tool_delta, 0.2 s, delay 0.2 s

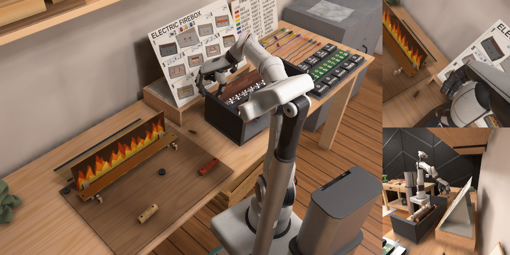R 85 991 1286, 1 100 -2, -92 1 38, 37, tips 21 37 176, 34 95 178, 9 96 178, -14 57 94, -31 55 85. Base. Camera 1199, 0 68 73, 100 0 0

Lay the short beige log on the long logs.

R588554512499499516499t500500500r500500500l500500500 B500500500
